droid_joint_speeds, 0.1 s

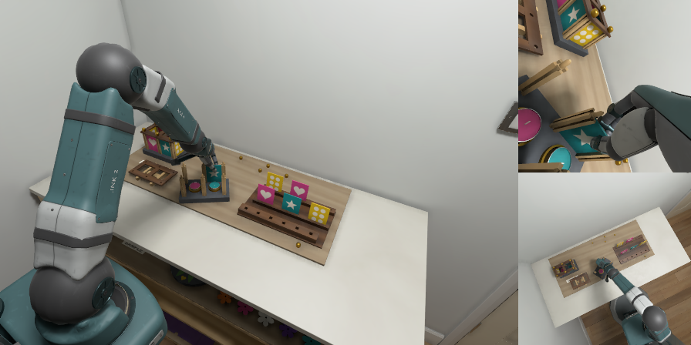R joints -17 32 111 -7 -27, 621 174 99, 24 -21 -95, 78 62 6, 0, tips 15 39 124, 23 52 125, 6 52 125. Torso joints 604. Base. Camera -7 -368 724, 69 39 -62, 52 -85 4

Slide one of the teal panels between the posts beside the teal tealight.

[0.00, 0.00, 0.00, 0.00, 0.00, 1.00, 0.000, -0.030, 0.000, -0.001, 0.022, 0.001, 0.001, 0.021, 0.001, 0.000, 0.000, 0.000, 0.00]
